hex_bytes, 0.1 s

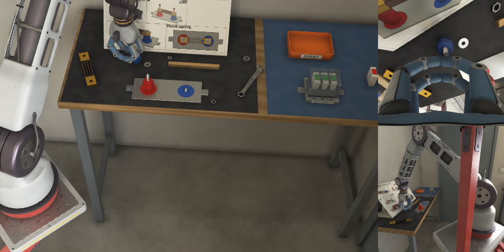R -168 1200 1231, 0 100 0, 87 -1 -49, 0, tips 19 -8 130, 18 5 130, -18 6 130, -18 -6 131. Base. Camera 2095, 2 78 62, 100 -3 0

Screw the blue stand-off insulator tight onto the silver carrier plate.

800800800800800800E5C8007A680D80087380D80087380D80078080D800800800
